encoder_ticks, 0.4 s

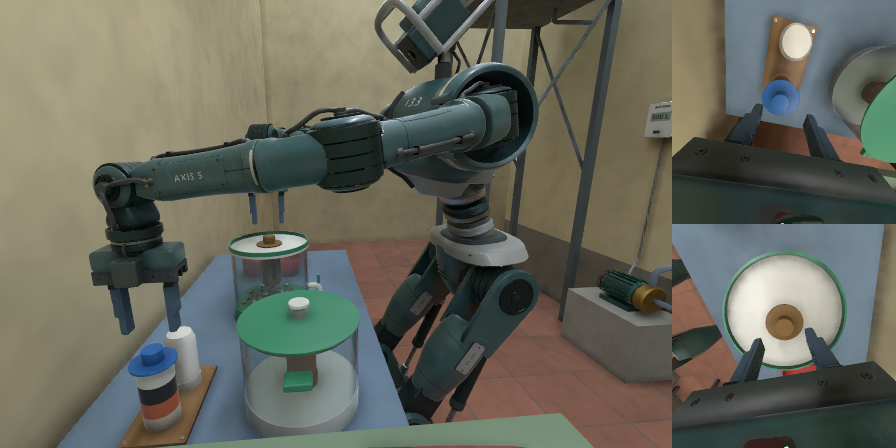R joints 85 26 -86 96 86 -92 -18, 457 -70 259, 0 0 -100, 100 -4 0, 58. L joints 79 32 -86 50 84 -83 -75, 608 302 186, 0 1 -100, -100 5 0, 58. Torso joints 368. Base. Camera 384 774 441, -12 -96 -23, -99 13 -2
3011,2342,1069,3143,3023,1002,1849,58,2949,2407,1072,2611,2999,1100,1200,58,368,0,0,2048

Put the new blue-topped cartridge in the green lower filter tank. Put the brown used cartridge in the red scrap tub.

2994,2339,1060,3136,3005,1017,1846,58,2935,2386,1073,2575,2995,1116,1186,58,368,0,0,2048
